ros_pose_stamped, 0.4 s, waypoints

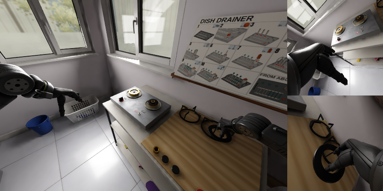R 550 -312 913, 1 0 -100, 99 -12 0, 31, tips 14 7 107, 13 65 108, 5 36 62, -8 34 56, -18 33 50. L 386 414 1088, 0 0 -100, -100 0 0, 81, tips 13 10 103, 18 -89 104, 3 -90 105, -11 -90 102, -24 -88 86. Base. Camera 137 17 1374, 81 19 -56, 23 -97 0
right_pose: {position: {x: 0.5497, y: -0.3120, z: 0.9127}, orientation: {x: 0.749, y: 0.663, z: 0.003, w: 0.000}}
right_gripper: {position: 0.0314}
right_thumb: {thumb_x: 0.0140, thumb_y: 0.0066, thumb_z: 0.1071}
right_index: {index_x: 0.0134, index_y: 0.0649, index_z: 0.1082}
right_middle: {middle_x: 0.0051, middle_y: 0.0364, middle_z: 0.0623}
right_ring: {ring_x: -0.0080, ring_y: 0.0337, ring_z: 0.0557}
right_little: {little_x: -0.0180, little_y: 0.0326, little_z: 0.0504}
left_pose: {position: {x: 0.3861, y: 0.4136, z: 1.0877}, orientation: {x: -0.707, y: 0.707, z: 0.001, w: 0.000}}
left_gripper: {position: 0.0806}
left_thumb: {thumb_x: 0.0126, thumb_y: 0.0104, thumb_z: 0.1033}
left_index: {index_x: 0.0177, index_y: -0.0891, index_z: 0.1042}
left_middle: {middle_x: 0.0034, middle_y: -0.0896, middle_z: 0.1052}
left_ring: {ring_x: -0.0105, ring_y: -0.0901, ring_z: 0.1021}
left_little: {little_x: -0.0236, little_y: -0.0879, little_z: 0.0857}
base: {forward: 0.0000, left: 0.0000, turn_left: 0.000}

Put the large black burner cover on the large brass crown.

right_pose: {position: {x: 0.5506, y: -0.3104, z: 0.9136}, orientation: {x: 0.749, y: 0.663, z: 0.002, w: 0.001}}
right_gripper: {position: 0.0806}
right_thumb: {thumb_x: 0.0142, thumb_y: -0.0354, thumb_z: 0.0881}
right_index: {index_x: 0.0129, index_y: 0.1125, index_z: 0.0882}
right_middle: {middle_x: 0.0051, middle_y: 0.0364, middle_z: 0.0628}
right_ring: {ring_x: -0.0080, ring_y: 0.0337, ring_z: 0.0558}
right_little: {little_x: -0.0179, little_y: 0.0334, little_z: 0.0497}
left_pose: {position: {x: 0.3870, y: 0.4156, z: 1.0865}, orientation: {x: -0.707, y: 0.707, z: 0.000, w: -0.001}}
base: {forward: 0.0525, left: 0.0943, turn_left: 0.044}
